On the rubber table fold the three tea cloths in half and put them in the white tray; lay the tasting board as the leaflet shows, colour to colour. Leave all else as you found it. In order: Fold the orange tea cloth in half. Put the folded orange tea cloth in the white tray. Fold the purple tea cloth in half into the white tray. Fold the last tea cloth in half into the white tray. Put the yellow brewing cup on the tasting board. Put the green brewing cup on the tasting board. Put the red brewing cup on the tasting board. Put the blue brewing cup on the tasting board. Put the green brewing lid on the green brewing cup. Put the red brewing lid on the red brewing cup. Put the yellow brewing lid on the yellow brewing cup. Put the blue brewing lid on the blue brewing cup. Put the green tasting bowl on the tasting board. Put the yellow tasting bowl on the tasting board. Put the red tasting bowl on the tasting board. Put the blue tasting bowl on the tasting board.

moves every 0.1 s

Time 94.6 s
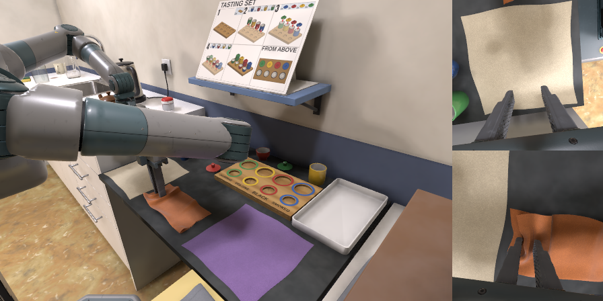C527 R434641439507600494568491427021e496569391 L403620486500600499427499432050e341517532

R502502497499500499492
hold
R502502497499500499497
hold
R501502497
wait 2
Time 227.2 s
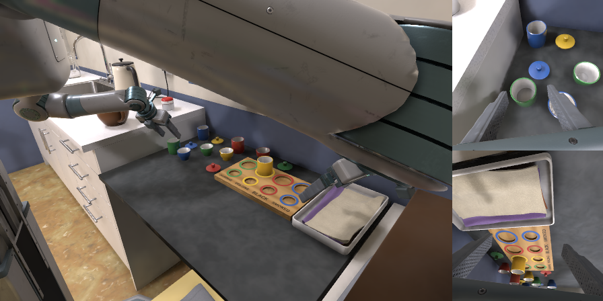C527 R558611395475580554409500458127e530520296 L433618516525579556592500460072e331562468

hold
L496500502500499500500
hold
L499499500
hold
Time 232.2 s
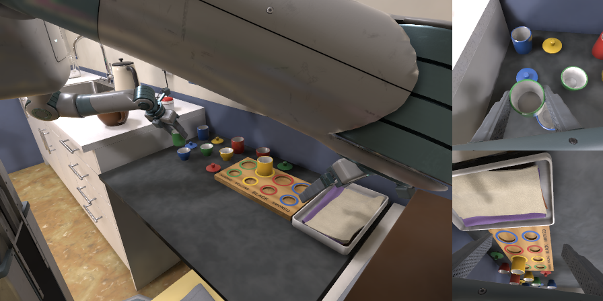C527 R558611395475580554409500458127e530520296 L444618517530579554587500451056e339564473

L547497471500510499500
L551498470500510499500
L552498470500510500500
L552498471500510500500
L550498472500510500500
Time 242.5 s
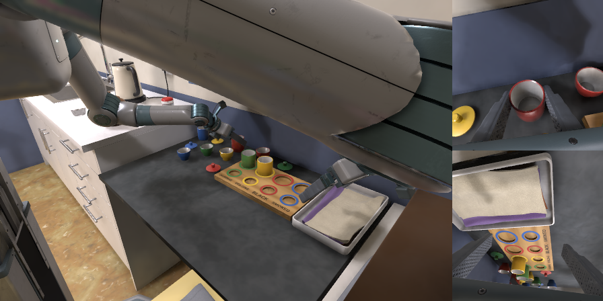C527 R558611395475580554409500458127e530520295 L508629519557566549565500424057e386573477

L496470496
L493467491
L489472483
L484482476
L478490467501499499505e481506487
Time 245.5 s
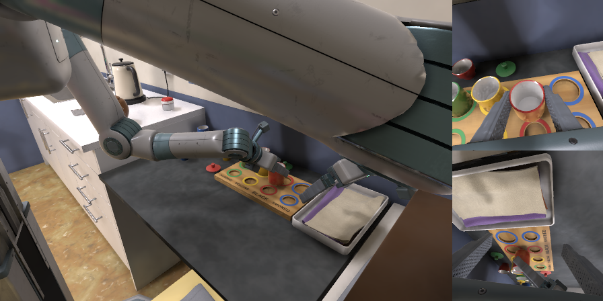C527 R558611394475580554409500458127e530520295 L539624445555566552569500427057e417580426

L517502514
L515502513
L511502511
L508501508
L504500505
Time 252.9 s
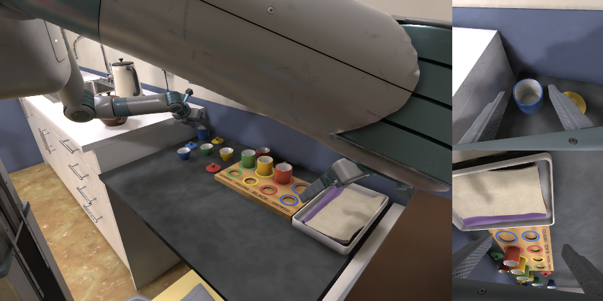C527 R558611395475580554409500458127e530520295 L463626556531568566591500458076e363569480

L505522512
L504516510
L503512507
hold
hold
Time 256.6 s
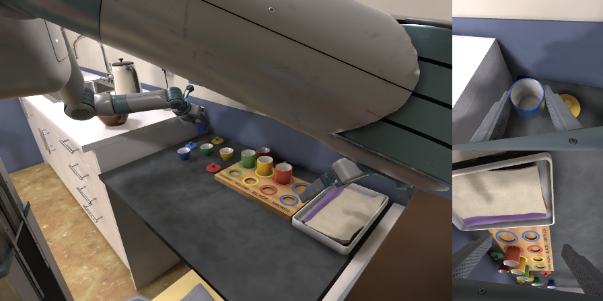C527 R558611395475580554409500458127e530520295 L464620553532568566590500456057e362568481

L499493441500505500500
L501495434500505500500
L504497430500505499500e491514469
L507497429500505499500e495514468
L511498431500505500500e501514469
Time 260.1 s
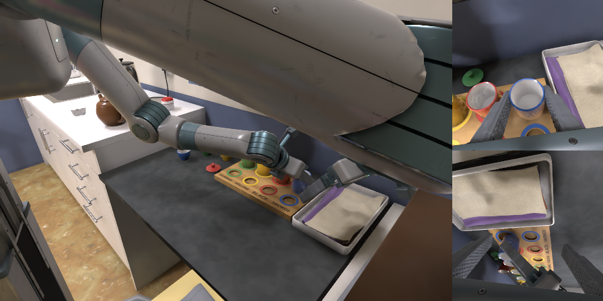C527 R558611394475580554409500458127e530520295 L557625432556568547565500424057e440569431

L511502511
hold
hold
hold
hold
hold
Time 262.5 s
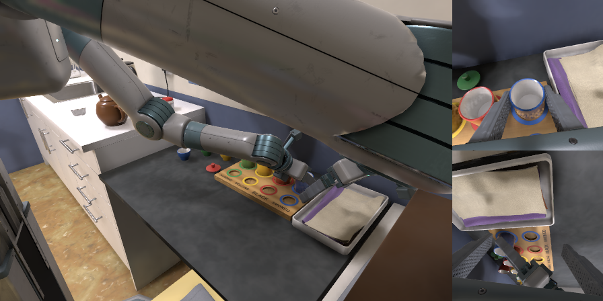C527 R558611394475580554409500458127e530520295 L559629435556568547565500424068e442567431

hold
hold
L498498500
L495492497
L491484493
L485474489
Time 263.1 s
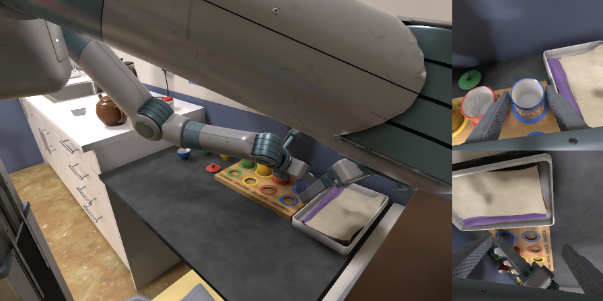C527 R558611394475580554409500458127e530520295 L559628434556568547565500424066e441568431

L480467488
L474467497500501500500
L469471511500502501500e475513522
L462479527500503501500e468514534
L459485538500503501500e463513541
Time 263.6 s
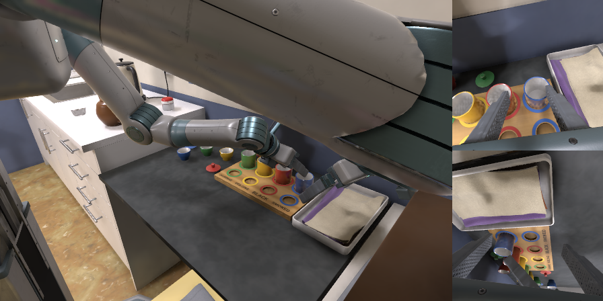C527 R558611394475580555409500458127e530520295 L548615434556569546563500422066e431573437

L465493546500503501500e466509543
L477498551499503501500e475503542
L493504556499503501500e487496541
R499499500 L505507560e497491539
L513512558500502500500
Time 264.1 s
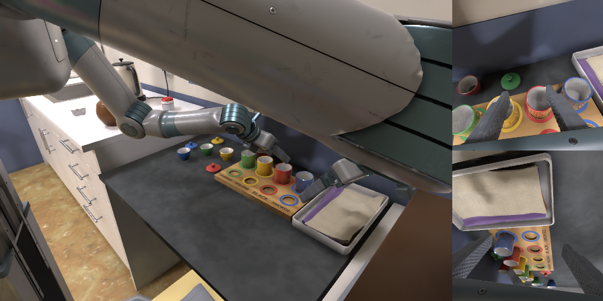C527 R558611394475580554409500458127e530520295 L540615455557570543560500420066e421575454

L516516553500502501500
L516521545
L515524536499501500500
L511523527
L508519518
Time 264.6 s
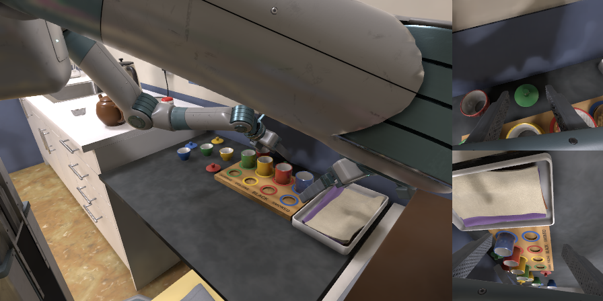C527 R558611394475580554409500458127e530520295 L546623471557571541558500419066e424571461

L505512510500501500500
hold
hold
hold
hold
L502505503500500500470
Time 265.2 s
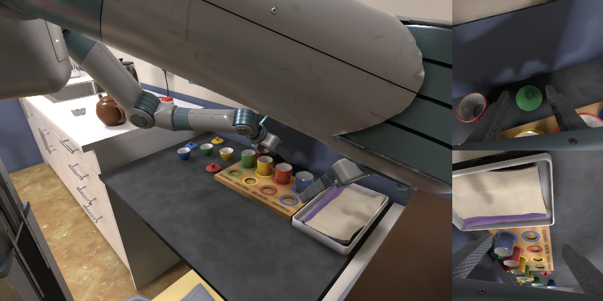C527 R558611394475580554409500458127e530520295 L548627475558571541558500418066e426570462

L505512505
L508517507
L509519508
L508516507
L506512505
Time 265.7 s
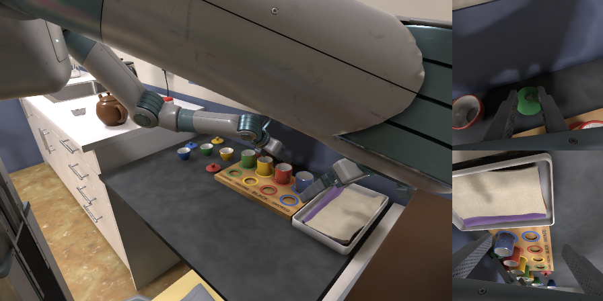C527 R558611394475580554409500458127e530520295 L552634477557571541558500418036e429569460

L503506503
L501503502
hold
hold
hold
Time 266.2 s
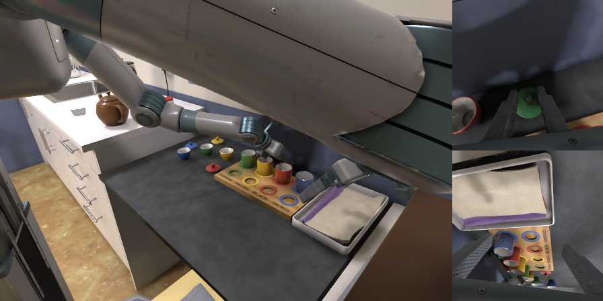C527 R558611394475580554409500458127e530520295 L553635478558571541558500418036e431568459

L498499500500500500497
hold
L498499500500500500497
hold
L499499501500500500497
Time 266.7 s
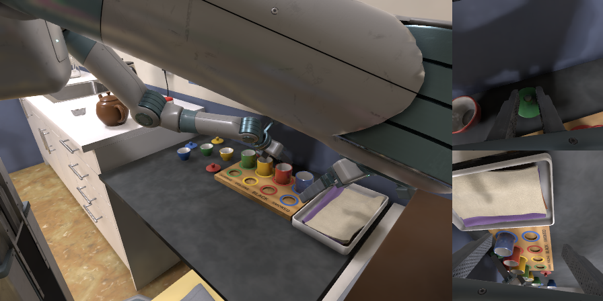C527 R558611394475580554409500458127e530520295 L553635478558571541558500418027e431569459

hold
L499499500500500499497
hold
L499499500500500500497
hold
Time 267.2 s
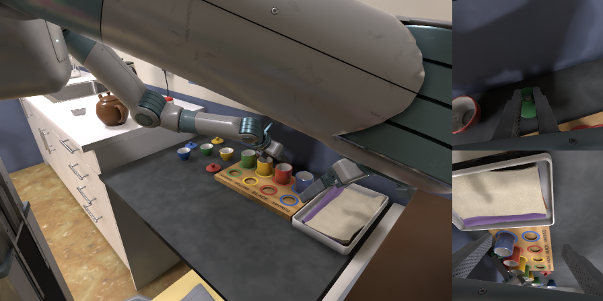C527 R558611394475580554409500458127e530520295 L553636478558571541558500418022e431569459

L499498501500500500497
hold
L498499500500500500497
hold
L499499500500500500497
hold
L499499500500500500497
L499499500500500500497
L499499500500500500497
L499499500500500500497
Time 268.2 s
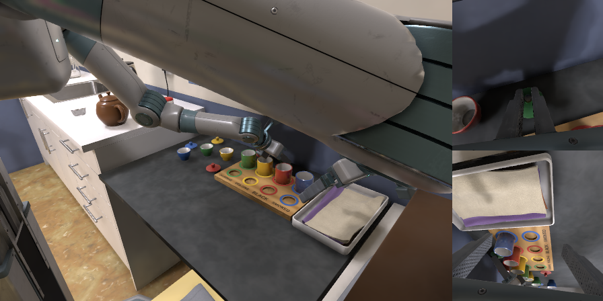C527 R558611394475580554409500458127e530520295 L553635478557571541558501418015e431568459

L499499500500500499497
L499499500499500499497
L499499501499500500497
L498499501500500500497
L498496500500500500497
L497492499501500499497e500499504
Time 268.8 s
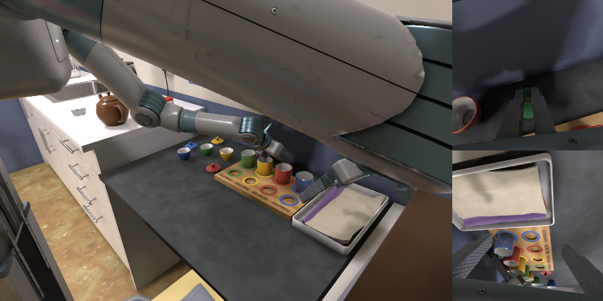C527 R558611394475580554409500458127e530520295 L553635478558571541558500418015e431569459

L496485499501500498497
L494477498502500497497
L492469497502500496497
L490463495503500495497
L487461496503500496497
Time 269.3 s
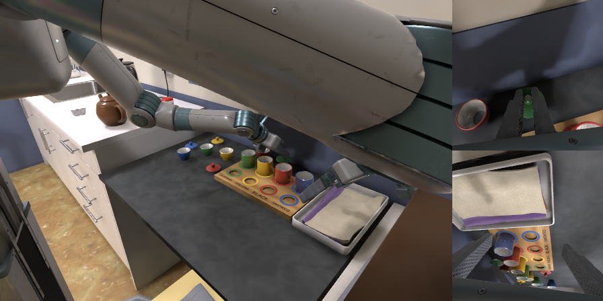C527 R558611394475580554409500458127e530520295 L550625477561567543558500418015e426570462

L484463497503500496497
L479466499502500497497
L473472501501501499500e478502516
L467479504500501500500e475501519
L464486505499501502500
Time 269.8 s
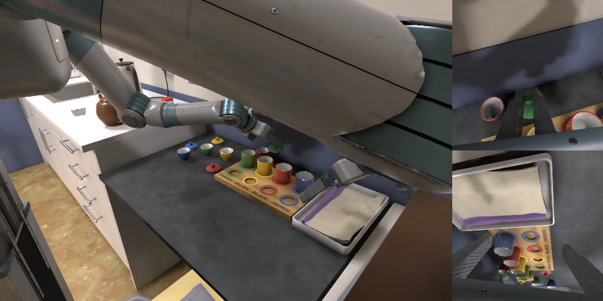C527 R558611394475580554409500458127e530520295 L541613477562565543557500418015e417572467

L460493505498501503500
L459496505497501504500
L459499505497502504500
L461501505
L465504504498501502500
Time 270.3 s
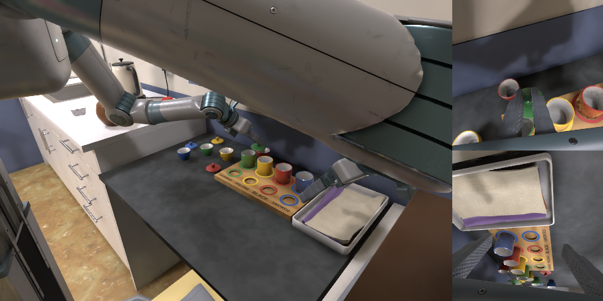C527 R558611394475580554409500458127e530520295 L525612479560569540555500417015e403572474

L470506503499500502500
L476506502499500502500
L482506502499500501497
L488504502
L493502501500500500500
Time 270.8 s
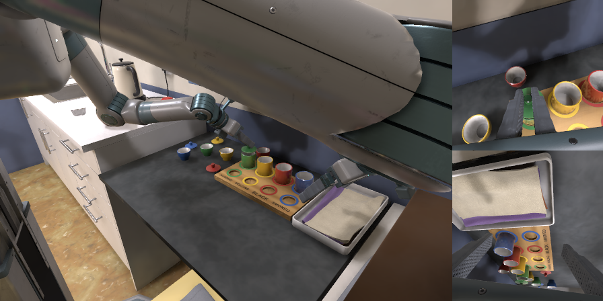C527 R558611394475580554409500458127e530520295 L517615479559571539555500416015e395573476

hold
hold
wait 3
L500501500
L501503500
L501505500e504499502
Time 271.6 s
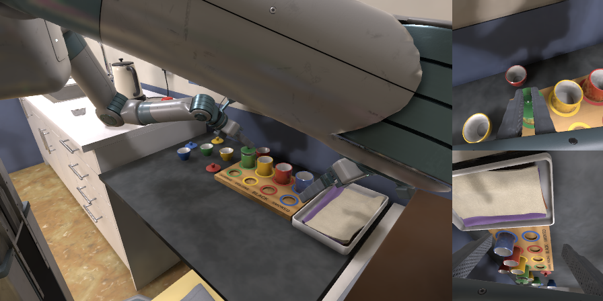C527 R558611395475580554409500458127e530520295 L517616479559571539555500417015e395573475

L500506500
L499505500
L499504500
hold
hold
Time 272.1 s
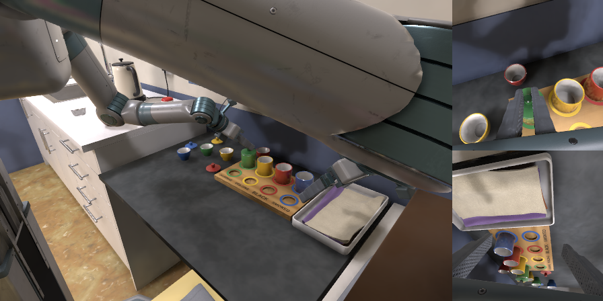C527 R558611394475580554409500458127e530520295 L517618479559571539555500417015e395573476

hold
hold
L499499500500500500521
hold
hold
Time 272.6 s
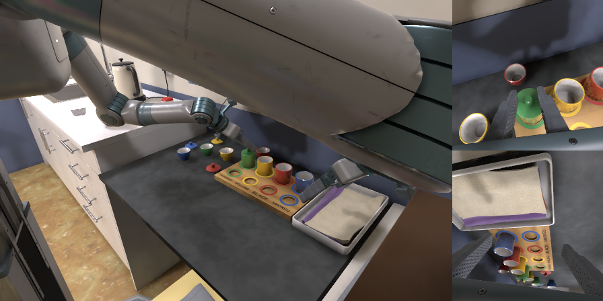C527 R558611394475580554409500458127e530520295 L517618479559571539555500417036e395573476

hold
L497495498
L494486496
L487480493
L480477490
L469483490500500501500
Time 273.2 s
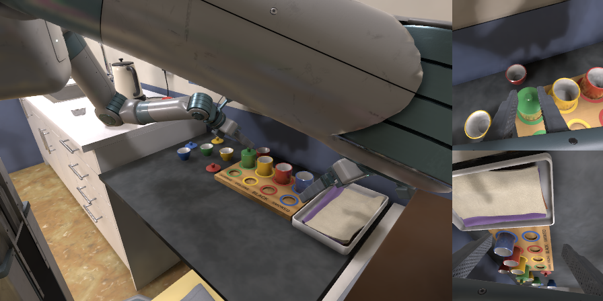C527 R558611394475580554409500458127e530520295 L515614478559571539555500416036e393573476

L460492493499499501500
L451503497e461498507
L445510502499499501500e453495510
L444515504499499501500e451493509
L447518505499499502500e454492507
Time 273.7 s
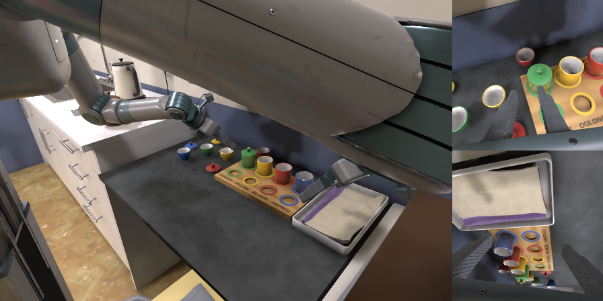C527 R558611394475580554409500458127e530520295 L498613476558572539556500417036e377572479

L452523505499498502500e459492504
L457528504499498502500
L464529503
L473525502499499501500
L482518501
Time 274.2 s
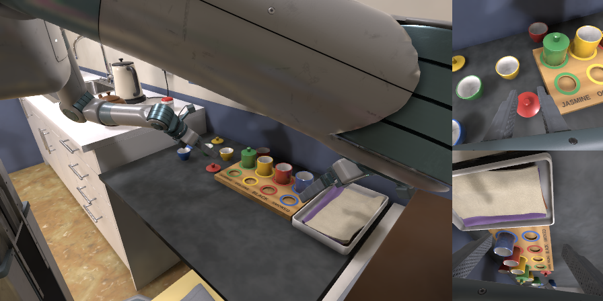C527 R558611395475580554409500458127e530520295 L479624478555574539557500418036e361569479

hold
hold
hold
hold
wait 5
L503506502
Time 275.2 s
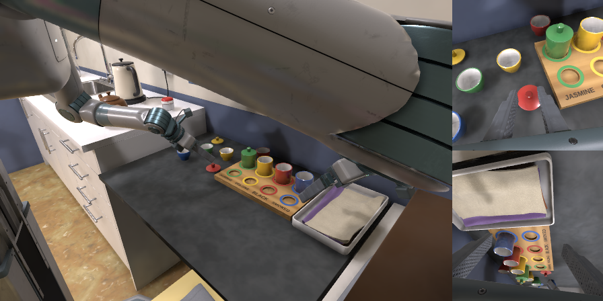C527 R558611395475580554409500458127e530520296 L477627478555574538558500418036e359569479

L506512504
L509518505
L510520506
L508517505
L506513504
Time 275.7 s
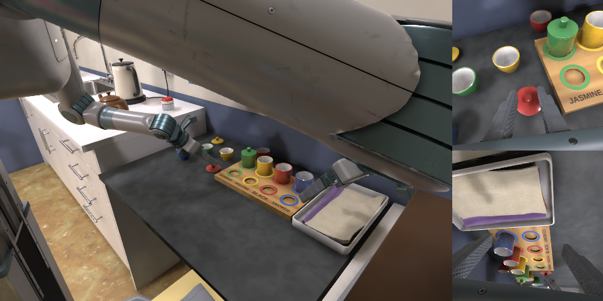C527 R558611395475580554409500458127e530520295 L480633480555574538558500418036e362570477

hold
L501503501
hold
hold
hold
L499499500500500500497
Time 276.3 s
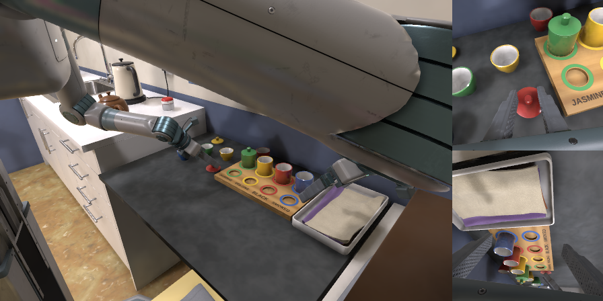C527 R558611395475580554409500458127e530520295 L481635481555574538558500418036e363571477

L499499500500500500497
L499499500500500500497
L499499499500500500497
L499499499500500500497
L500499499500500500497
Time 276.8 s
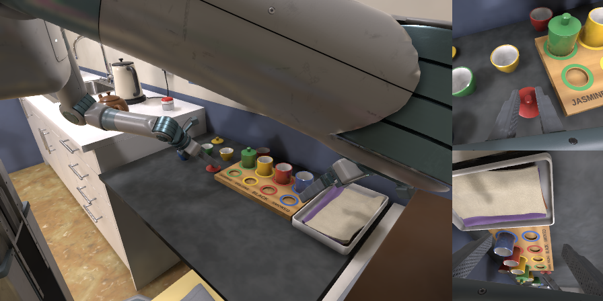C527 R558611395475580554409500458127e530520295 L481635480555574538558500418029e363571477

L500499500500500500497
L499499500500500500497
L499500500500500500497
L499500500500500500497
L499499500500500500497
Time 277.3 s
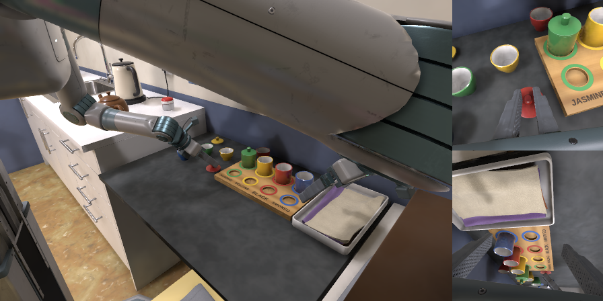C527 R558611395475580554409500458127e530520295 L481636481555574538558500418021e363571477

L499499500500500500497
L499499500500500500497
L499499500500500500497
L499499500500500500497
L499499500500500500497
hold
L499499500500500500497
L499499500500500500497
L500499499501500500497
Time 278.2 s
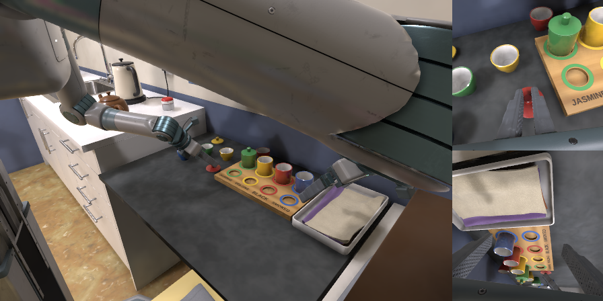C527 R558611395475580554409500458127e530520295 L481636481554575538558500418015e363571477

L500499499501500500497
L500499499500500500497
L499499500500500500497
L499499500500500500497
L499499500500500499497
L499499500500500499497
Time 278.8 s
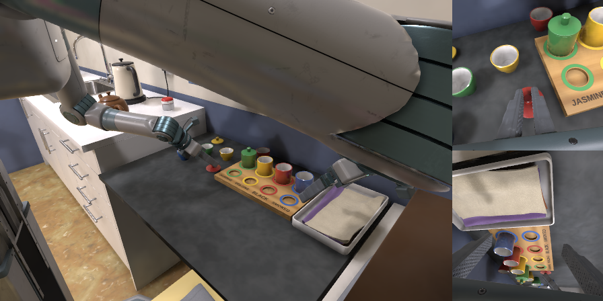C527 R558611395475580554409500458127e530520295 L481635481555574539558500418015e364571477

L499499500500500500497
L499496500500500500500
L499491500e503498506
L499484499500500500497e503496508
L500476499500500500497
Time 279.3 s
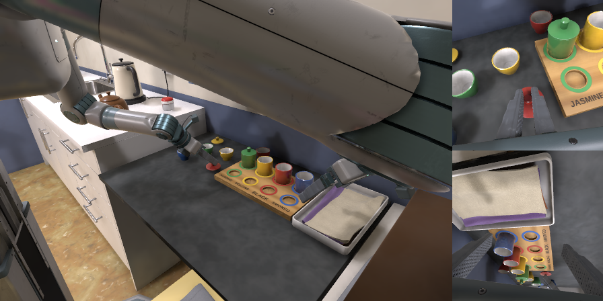C527 R558611395475580554409500458127e530520295 L481632480555574539558500418015e364570478

L505469493500501500497
L513464485500502500497
L521464476500503500497
L528468471500505500497
L533475468500506500497e537509492
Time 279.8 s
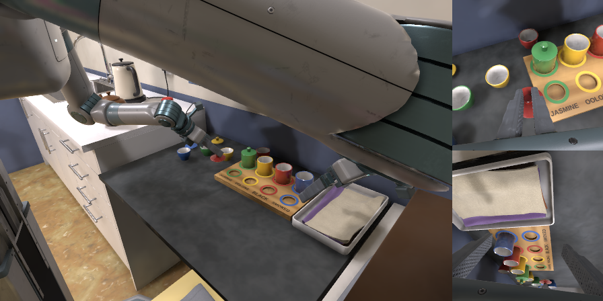C527 R558611395475580554409500458127e530520295 L488620473556575536554500416015e369571478

L538480467500506500497e542509490
L541484466500506499497e545509487
L542487465500506499497
L542490464500507500497
L542491463500506500497
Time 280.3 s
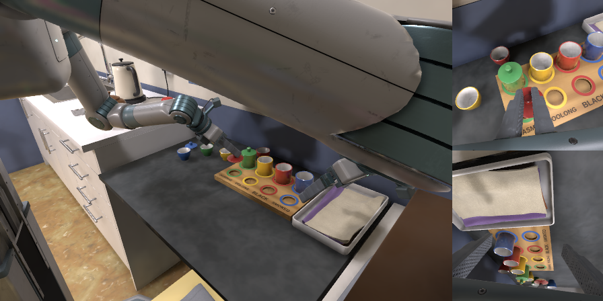C527 R558611394475580554409500458127e530520295 L505614460559574532547500412015e386575473

L542493463500506500497
L542494463500506500497
L542495466500506500500e544501481
L542497469499505500497e544498483
L545498477499504499497
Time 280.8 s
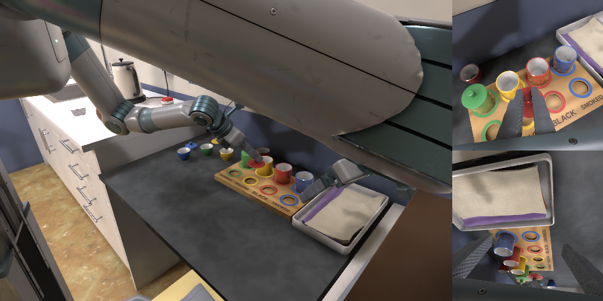C527 R558611394475580554409500458127e530520295 L521613447561575527541500409015e404576464

L548498485500504499497
L547499494500503499497
L541500503500503500497
L533502510500502500497
L525504514500501500497
